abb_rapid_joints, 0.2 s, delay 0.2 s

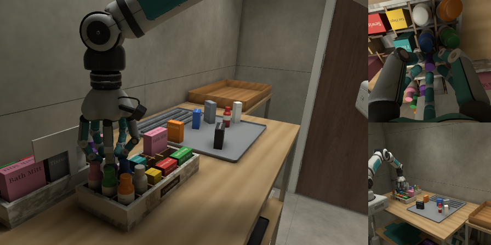R joints -24 58 62 1 60 7, 692 285 99, -1 0 -100, 96 29 0, 32, tips 0 -24 147, 23 -7 147, 14 19 147, -14 19 147, -23 -7 147. Torso joints 721. Base. Camera 377 707 354, 32 -89 -32, -94 -35 5
MoveAbsJ [-24.0,58.3,61.5,0.5,60.2,7.0], vmax, fine, tool0;
g_MoveTo 32.2;
Set_thumb [0.0,-24.3,146.8];
Set_index [22.5,-7.3,146.7];
Set_middle [14.1,19.3,146.9];
Set_ring [-14.2,19.5,146.7];
Set_little [-22.6,-7.5,146.7];
Set_torso [720.6];
Set_base [0.0,0.0,0.0];

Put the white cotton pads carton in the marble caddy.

MoveAbsJ [-22.8,53.3,65.3,0.5,61.5,5.3], vmax, fine, tool0;
g_MoveTo 47.2;
Set_thumb [0.0,-31.4,146.8];
Set_index [30.2,-9.7,146.8];
Set_middle [18.9,25.5,146.9];
Set_ring [-19.0,25.7,146.8];
Set_little [-30.3,-9.8,147.2];
